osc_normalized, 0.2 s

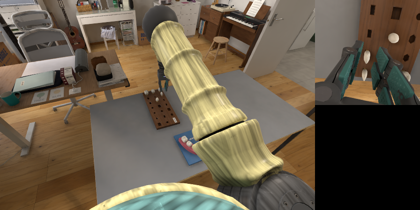R 862 -518 115, -2 1 -100, 36 93 0, 27. Base. Head -30 45. Camera 121 -41 811, 61 -35 -71, -50 -87 0

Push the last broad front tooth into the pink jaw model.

[0.149, -0.010, -0.096, 0.003, -0.015, 0.176, 0.52, 0.000, 0.000, 0.000, 0.000, 0.000]
